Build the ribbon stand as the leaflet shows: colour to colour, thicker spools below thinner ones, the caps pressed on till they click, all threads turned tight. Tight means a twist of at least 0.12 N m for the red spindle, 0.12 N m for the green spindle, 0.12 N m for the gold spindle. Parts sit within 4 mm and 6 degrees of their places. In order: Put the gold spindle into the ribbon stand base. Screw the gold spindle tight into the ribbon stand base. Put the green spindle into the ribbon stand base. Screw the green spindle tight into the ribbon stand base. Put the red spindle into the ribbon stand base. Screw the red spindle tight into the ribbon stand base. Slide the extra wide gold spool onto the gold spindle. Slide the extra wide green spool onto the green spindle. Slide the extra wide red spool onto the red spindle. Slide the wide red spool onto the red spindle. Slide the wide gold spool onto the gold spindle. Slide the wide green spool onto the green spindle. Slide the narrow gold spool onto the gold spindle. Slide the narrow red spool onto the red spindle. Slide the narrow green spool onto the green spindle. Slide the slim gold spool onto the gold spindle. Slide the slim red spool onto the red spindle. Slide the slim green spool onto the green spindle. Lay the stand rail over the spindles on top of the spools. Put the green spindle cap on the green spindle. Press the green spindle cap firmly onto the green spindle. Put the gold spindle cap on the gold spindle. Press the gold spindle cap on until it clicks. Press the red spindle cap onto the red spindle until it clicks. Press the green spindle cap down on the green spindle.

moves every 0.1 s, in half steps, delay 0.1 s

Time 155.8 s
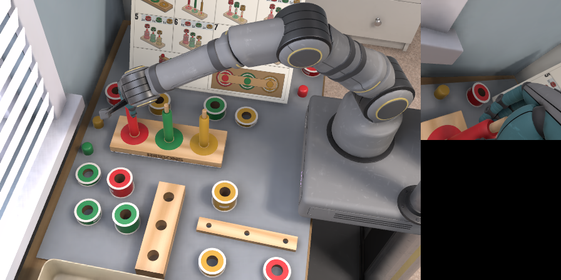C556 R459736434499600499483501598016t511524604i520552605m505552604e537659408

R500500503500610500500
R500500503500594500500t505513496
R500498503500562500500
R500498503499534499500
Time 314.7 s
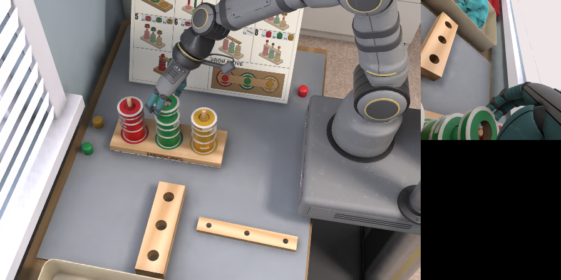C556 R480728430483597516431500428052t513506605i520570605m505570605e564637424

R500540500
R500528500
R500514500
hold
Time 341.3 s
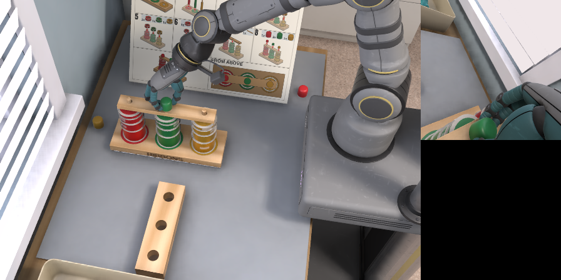C556 R480727431500600500404500472018t513524604i520554605m504554605e567636426

R499508501t503528488
R499514501
R499518501
R500518500
hold
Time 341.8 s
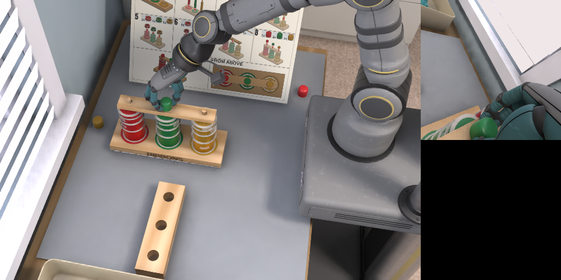C556 R480727431500600501404500472017t513524604i520554605m504553604e567636426

R500510500
R500504500
R499500501t501528489m501489495
R499496501
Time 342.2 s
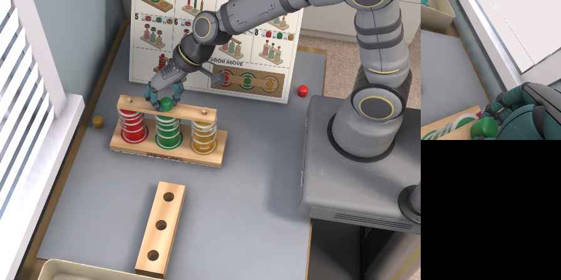C556 R480727431500600501404500472017t514524604i520554605m504553605e567636426

hold
R500496500
hold
hold
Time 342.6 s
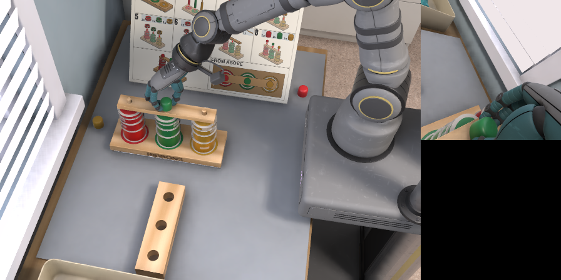C556 R480727431500600501404500472018t513524604i520554605m505554605e568636426

hold
hold
hold
R499496499
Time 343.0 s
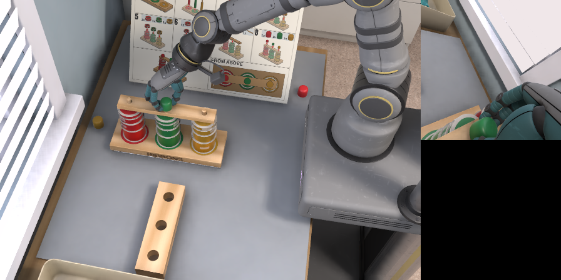C556 R480727431500600501404500472018t513524604i520554605m505554605e568636426

hold
hold
hold
hold
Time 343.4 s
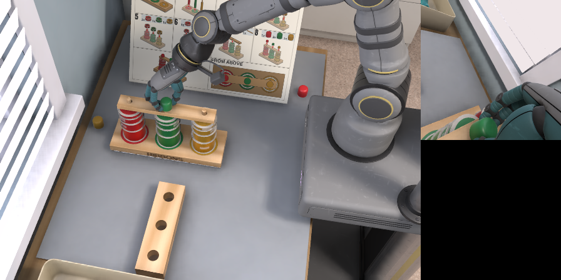C556 R480727431500600501404501472018t512524604i520554605m505554605e568636426

hold
hold
R499498501
R499504501
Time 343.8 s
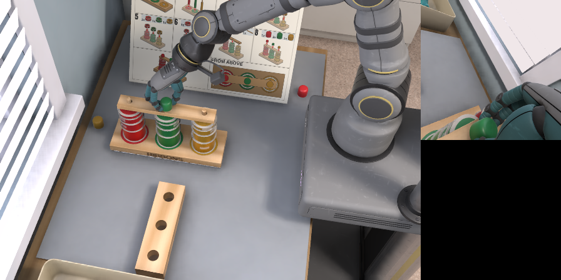C556 R480727431500600501404501472018t512524604i520554605m505554605e568636426

R499510501
R500516500
R500520500
R500520500
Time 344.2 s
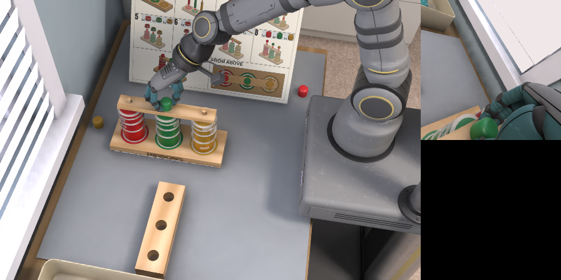C556 R480727431500600501404500472018t512524604i520554605m505553604e567636426

hold
R500512500t504528488m500488495
R500506500
R500500500
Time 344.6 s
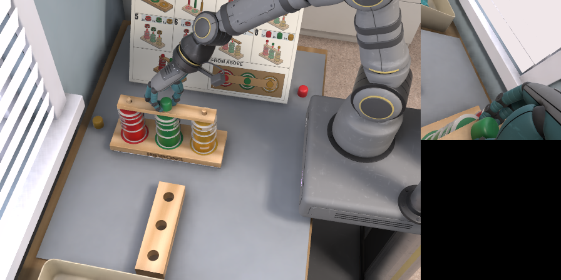C556 R480728430500600501404500472018t512524604i520553605m505554604e567636426

R499494501
R499494501
hold
hold
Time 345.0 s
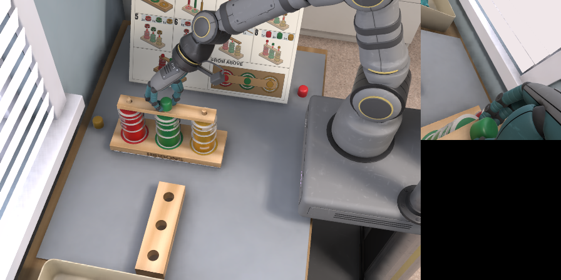C556 R480727431500600500404500472018t512523604i521554605m505554605e567636426

hold
Rt502515496i499493498m500493498
R500498500t499500500i500499500m500499500
Rt500499500i500501500m500501500
R500498500t500499500i500502500m500502500
R500494500t500499500i500503500m500503500
R500492500t500498500i500503500m500503500
R499492501t501494500i499506500m500507500
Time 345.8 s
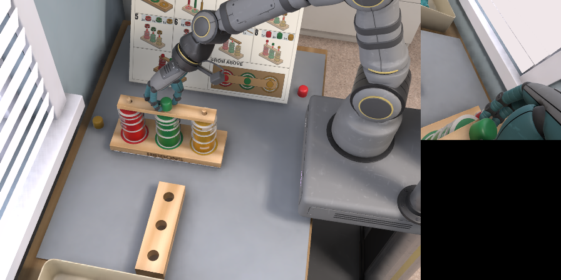C556 R480727430500600501404500472023t512521605i521556605m505556605e568636426

Rm500505500
Rt501497500
hold
hold
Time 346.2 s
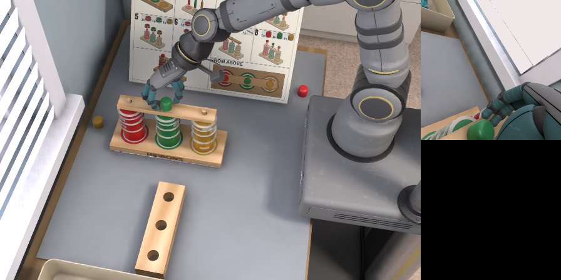C556 R480726430500600501404501472034t513516605i520562605m505562605e568636425

hold
hold
hold
R501502501
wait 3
Rt500505500i500497500m500497500
R499502501t500510500i500491500m500492500
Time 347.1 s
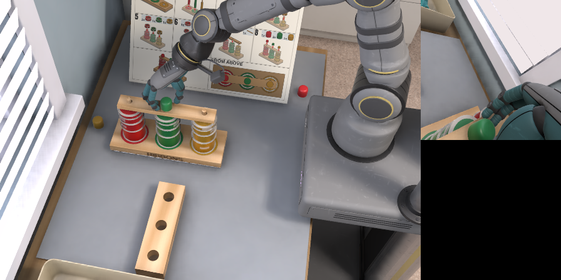C556 R480726431500600501404501472033t513516605i520562605m505562605e568636425

R499500501t500513500i500488500m500488500
Rt500505499i500498499m500498499
Rt501513496i499496498m500497498
Rt502524490i498491496m500493495
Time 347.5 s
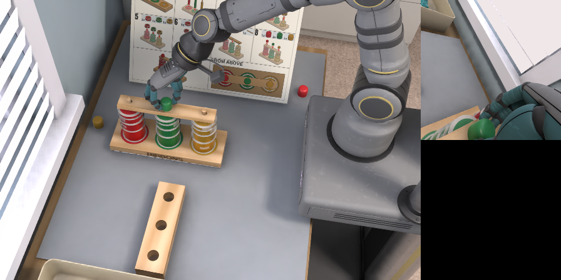C556 R480726431500600501404501472021t513522605i520556605m505556605e568636425

Rt503529488i498487496m500489495
Rt503527489i498487496
R497504500t503527488i498485495m500488495
R497512500
R497520500
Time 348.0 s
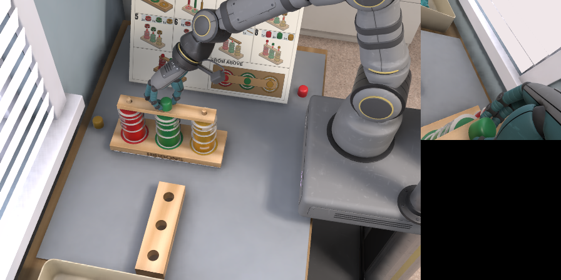C556 R480727431500600501404500472018t513524604i520555605m505555604e568636426

R497524500i498487496
R500524500
hold
R500510500
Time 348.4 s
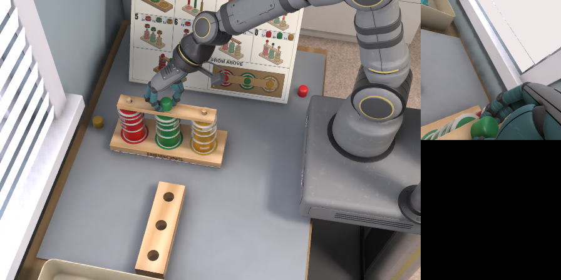C556 R480728431499600501404500472018t513524604i520555605m505554603e567636426

R499502499
R499494499
R497488500
R497488500
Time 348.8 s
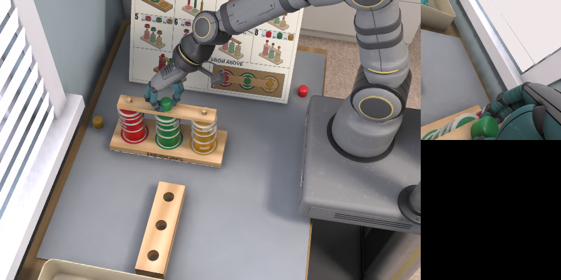C556 R480727431500600501404500472018t513524604i520555605m505555604e567636426

hold
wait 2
R500496500
R500500500
hold
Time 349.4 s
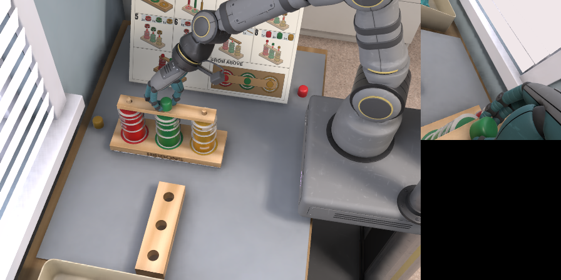C556 R480727431500600501404501472018t513524604i520555605m505554604e568636426

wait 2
R499500501t502521493i498490497m499491497
Rt501507498i499497499m500497499
R499498501t500499500i500501500m500501500
R499494501t500499500m501502500
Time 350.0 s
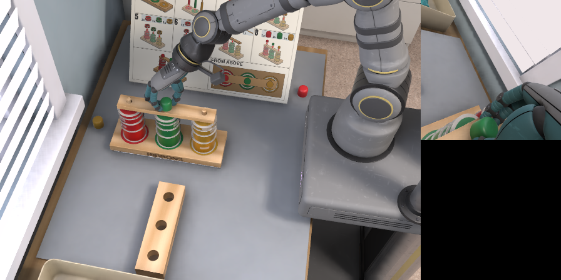C556 R480727431500600500404500472020t513523604i520556605m505555604e567636426

R500488500t500499500i500502500m500503500
R501480501t500499500i500502500m500503500
R500474500t500495500i500506500m500505500
R500468497t500494500i500505500
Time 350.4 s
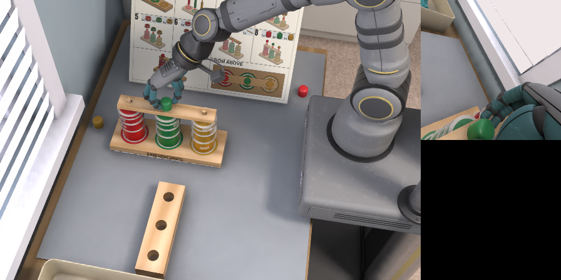C556 R480725431500600501404500472026t513521604i520559605m505558604e569636425

R500472497t500496500i500503500m500503501
R500478500
hold
hold
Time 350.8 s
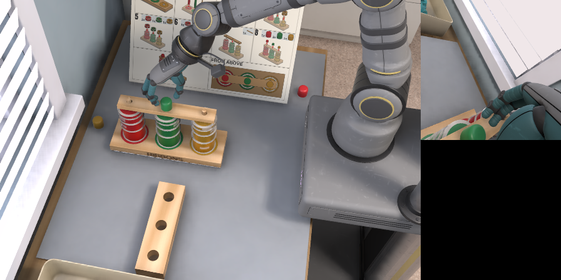C556 R480721430500600501404500472033t513517604i520562605m505562605e571635424

hold
R500498500
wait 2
Rt500505500i500495500m500495500
R499500501
Ri500495500m500495500
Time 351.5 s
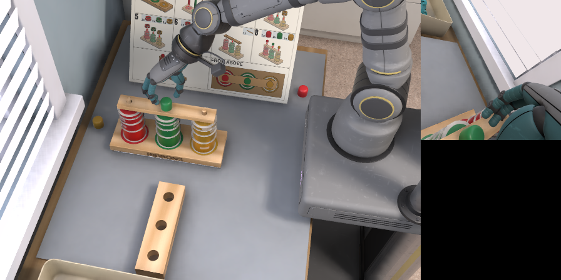C556 R480720430500600501404501472029t513518604i520560605m505559605e571635424

Rt500504500i500495500m500495500
Rt500503500i500495500m500495500
Rt500503500i500495500m500495500
Rt500504500i500495500m500495500
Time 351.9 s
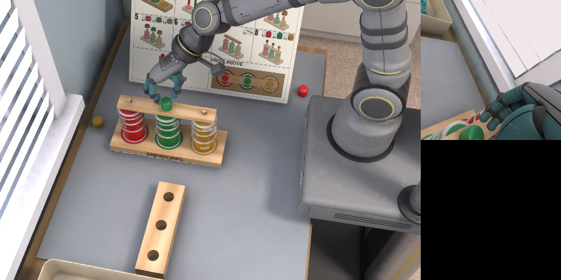C556 R480720430500600501404501472018t513523604i520554605m505553605e571635424

Ri500495500m500495500
Rt499504500i500495500m500495500
Rt499504500i500495500m500494500
Rt500504500i500495500m500494500
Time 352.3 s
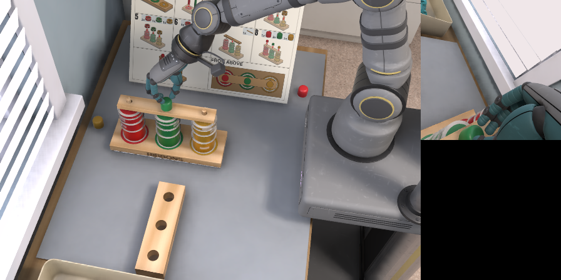C556 R480720430500600501404501472009t513527604i520548605m505548606e571635424

Rt500504500i500494500m500495500
Rt500504500
Rt500504500
Rt500505500
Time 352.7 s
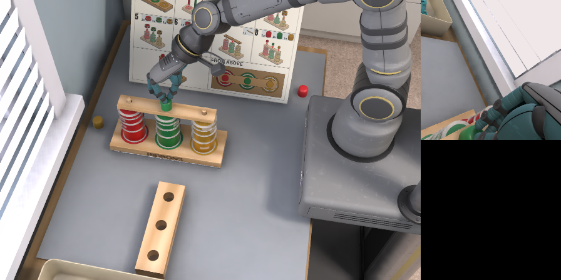C556 R480720430500600501404501472000t513531604i521542606m505542606e571635424

Rt500505500
Rt500503499i499498499m500498499
Rt501510496i498495498m499495497
Rt500503498i499498499m500498498
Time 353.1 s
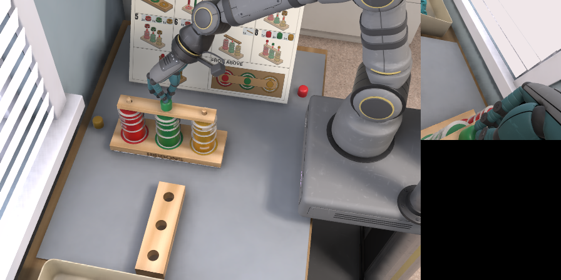C556 R480720430500600501404501472000t513535604i520541605m505541605e571635424

Rt500503499m500498499
hold
R499504501
R499510501
R500514503
R500516503
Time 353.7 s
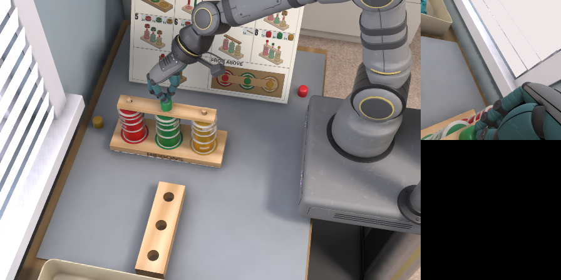C556 R480721430500600500404501472000t512534604i520541605m505541605e570635424

R500518503t501508497i499496499m499497498
R500524503t502518492i497491496m499492495
Rt504528485i496487493m498487492
hold
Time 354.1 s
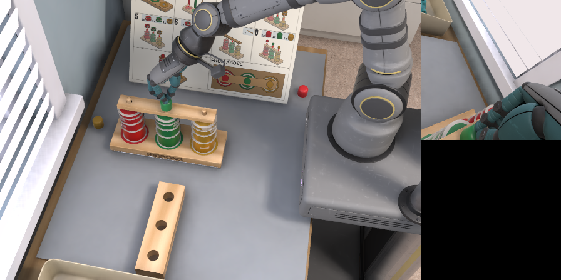C556 R480721430499600500404500472000t513535604i520541605m506540604e570635425

Ri496486493
R501524504m498490494
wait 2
R500526506
R501530507
R501534507
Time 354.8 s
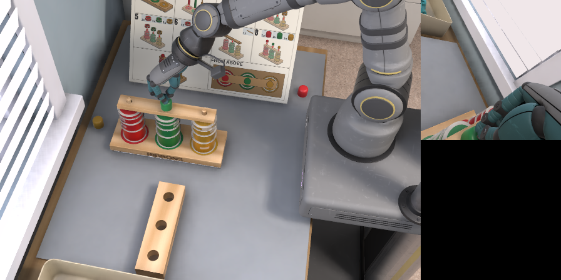C556 R480722430499600500404499472000t513537603i519540605m505538603e570635425

R501536507
R501538507
hold
hold
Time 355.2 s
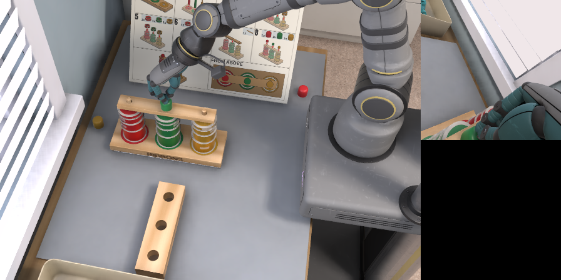C556 R480722430499600500404499472000t513537603i519540605m505538603e569635425

hold
R501522507
R501506504
R501498504
R501494504
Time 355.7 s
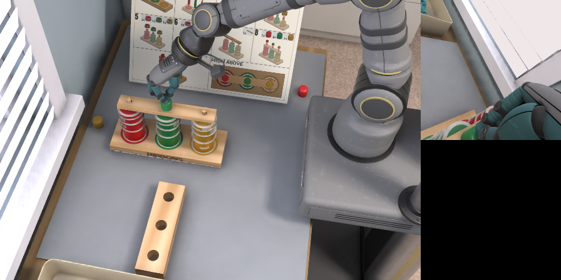C556 R480722430500600500404500472000t513537603i519540605m505538603e570635424

R501492504
hold
hold
hold
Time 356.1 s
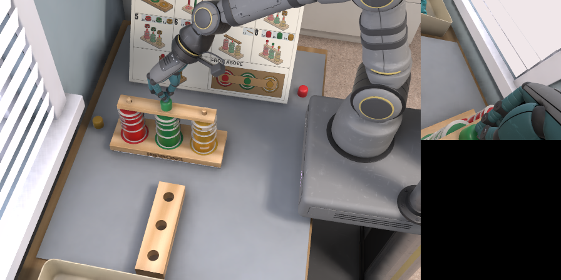C556 R480721430500600501404501472000t513537603i519540605m505538603e571635424

hold
Rt503521489i498490495m499493495
R499502501t501504498i500503500m500506500
Rt500484501i502518501m500521503
R499500501t499476502i501522502m500524503
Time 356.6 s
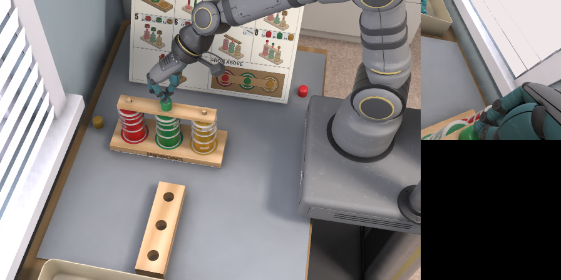C556 R480721430500600501404501472000t513538603i521542605m505542604e571635424

Rt499477502i500518501m500518502
Ri499511500m500510500
Rt500495500m501503499
Ri499502499
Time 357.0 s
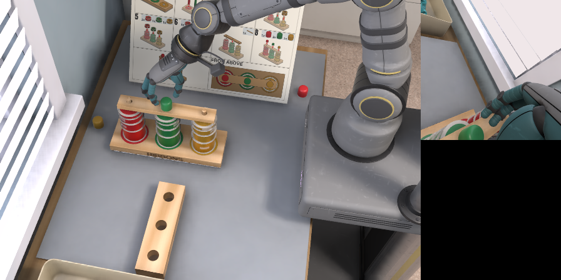C556 R480721430500600501404501472036t512515605i520563606m505563606e570635424

R500504503499500501500
R500508503
R500518503
R499524501
